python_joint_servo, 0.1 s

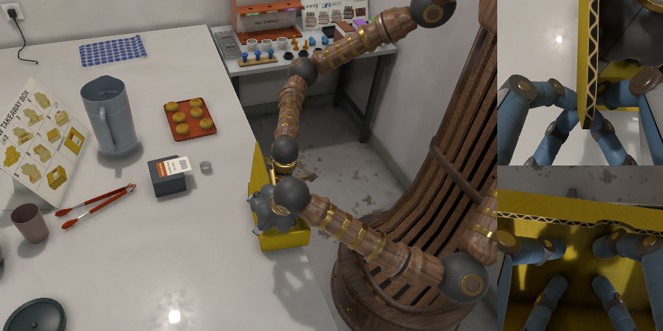R joints 31 54 -93 99 51 -92 19, 613 -24 770, 4 -1 -100, 67 74 2, 50, tips 0 -35 176, 34 -1 176, 0 35 177, -35 -1 177. L joints 45 46 -69 100 69 -90 84, 684 82 911, 3 -52 -86, -75 -57 32, 13, tips 0 19 171, 13 -2 169, -2 -14 169, -9 0 167. Torso joints 347. Base. Camera 919 797 1836, -18 -70 -69, -97 25 0
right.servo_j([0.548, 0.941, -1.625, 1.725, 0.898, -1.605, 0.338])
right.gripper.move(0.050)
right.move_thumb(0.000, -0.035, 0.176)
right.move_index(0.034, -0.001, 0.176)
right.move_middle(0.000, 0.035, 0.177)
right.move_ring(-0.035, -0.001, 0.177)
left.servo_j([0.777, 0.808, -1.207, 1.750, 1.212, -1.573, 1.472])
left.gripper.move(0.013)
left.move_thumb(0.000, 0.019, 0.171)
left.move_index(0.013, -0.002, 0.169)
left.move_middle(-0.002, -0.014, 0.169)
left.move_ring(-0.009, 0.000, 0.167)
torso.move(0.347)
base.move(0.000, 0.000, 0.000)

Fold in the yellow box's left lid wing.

right.servo_j([0.558, 0.931, -1.638, 1.723, 0.879, -1.582, 0.335])
right.gripper.move(0.057)
right.move_thumb(0.000, -0.039, 0.178)
right.move_index(0.038, 0.000, 0.178)
right.move_middle(0.000, 0.038, 0.178)
right.move_ring(-0.038, 0.000, 0.178)
left.servo_j([0.778, 0.807, -1.204, 1.749, 1.217, -1.572, 1.470])
left.gripper.move(0.000)
left.move_thumb(0.000, 0.010, 0.165)
left.move_index(-0.001, 0.000, 0.159)
left.move_middle(0.001, -0.001, 0.161)
left.move_ring(-0.001, 0.000, 0.161)
